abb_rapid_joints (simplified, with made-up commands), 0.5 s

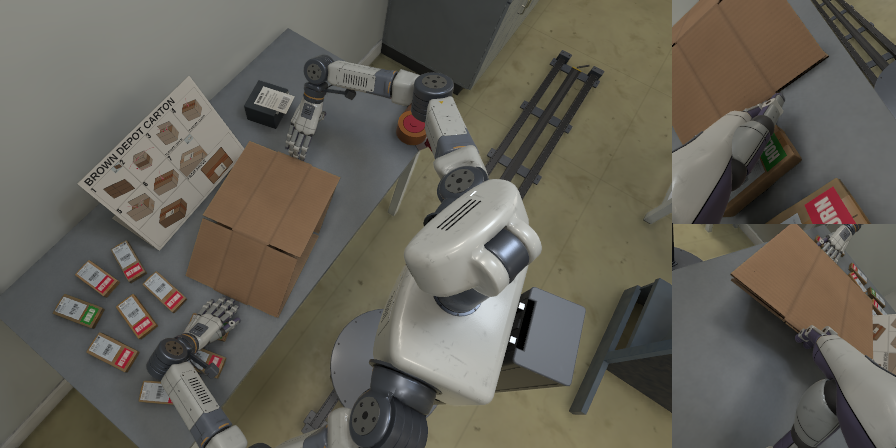R joints 53 61 -61 65 108 -80 -94, 519 -448 111, 1 -10 -99, 2 99 -10, 96, tips 15 -36 106, 21 130 107, 4 131 108, -12 132 103, -30 124 85. L joints 38 35 -50 72 86 -71 -72, 515 191 -5, -7 3 -100, 0 100 3, 27, tips 55 -104 74, 26 -141 100, 4 -151 105, -17 -144 98, -40 -123 85. Torso joints 755. Base. Camera 174 244 1227, 13 -37 -92, -92 -40 3
T_ROB_R: MoveAbsJ [53.4,61.4,-60.7,65.2,107.9,-80.2,-94.3], v10, fine, tool0;
T_ROB_R: g_MoveTo 96.0;
T_ROB_R: Set_thumb [14.7,-36.3,106.1];
T_ROB_R: Set_index [21.4,130.1,106.8];
T_ROB_R: Set_middle [4.2,131.1,107.8];
T_ROB_R: Set_ring [-12.1,132.2,103.3];
T_ROB_R: Set_little [-30.4,123.8,84.9];
T_ROB_L: MoveAbsJ [37.5,35.4,-50.4,72.3,85.8,-70.9,-72.3], v10, fine, tool0;
T_ROB_L: g_MoveTo 27.0;
T_ROB_L: Set_thumb [55.3,-103.9,74.1];
T_ROB_L: Set_index [26.2,-140.7,100.5];
T_ROB_L: Set_middle [4.3,-151.1,105.1];
T_ROB_L: Set_ring [-17.3,-144.5,97.8];
T_ROB_L: Set_little [-40.0,-123.0,84.8];
Set_torso [754.5];
Set_base [0.0,0.0,0.0];

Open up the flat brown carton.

T_ROB_R: MoveAbsJ [58.9,62.6,-62.8,75.7,106.9,-81.1,-83.0], v150, fine, tool0;
T_ROB_R: Set_thumb [14.6,-36.4,106.6];
T_ROB_R: Set_index [21.6,130.4,106.6];
T_ROB_R: Set_middle [4.9,139.1,102.7];
T_ROB_R: Set_ring [-12.4,133.4,103.1];
T_ROB_R: Set_little [-30.9,125.0,83.1];
T_ROB_L: MoveAbsJ [38.1,34.7,-51.5,72.6,84.3,-71.0,-70.6], v10, fine, tool0;
T_ROB_L: g_MoveTo 31.2;
T_ROB_L: Set_thumb [55.6,-103.8,74.6];
T_ROB_L: Set_index [27.1,-143.2,97.1];
T_ROB_L: Set_middle [2.3,-159.6,93.7];
T_ROB_L: Set_ring [-17.4,-144.5,97.8];
T_ROB_L: Set_little [-40.2,-123.0,85.3];
Set_torso [753.3];
Set_base [0.0,-0.1,0.0];
